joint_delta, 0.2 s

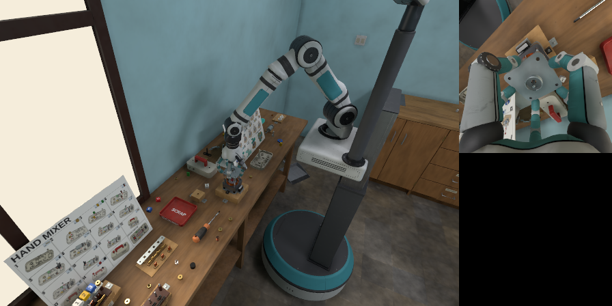R joints -42 34 110 0 36 41, 434 333 156, 0 0 -100, 100 1 0, 85, tips 0 -52 147, 46 -16 146, 30 40 146, -29 40 146, -45 -16 146. Torso joints 742. Base. Camera -25 1137 958, 41 -69 -60, -86 -52 2

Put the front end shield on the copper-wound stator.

R500511498500490499485t500507499i491502498m500495499r500493499l510501498 B500500500
